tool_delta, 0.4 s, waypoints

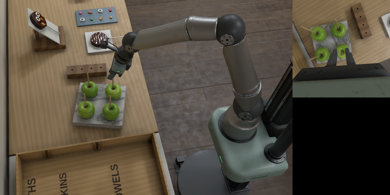R -77 1213 934, -37 93 5, 14 0 99, 24. Camera 1389, 5 83 56, 100 -6 0

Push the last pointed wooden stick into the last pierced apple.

R484500427500500500580
